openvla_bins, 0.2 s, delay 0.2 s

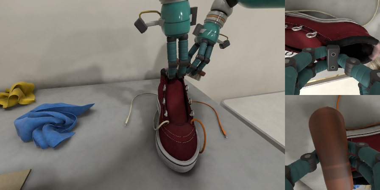R 163 -92 441, -39 87 30, 9 36 -93, 27, tips 0 -21 144, 12 22 146, -12 25 147. L 83 -64 328, 14 79 60, 3 -61 79, 12, tips 0 15 144, 12 -14 146, -12 -13 145. Base. Head -12 30. Camera 1061, 0 -86 -50

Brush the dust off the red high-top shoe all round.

128 128 128 128 128 128 25 128 128 128 128 128 128 128 128 128 128 128 128 128 128 128 0 128 128 128 128 128 128 128 128 128 128 128 128 128 128
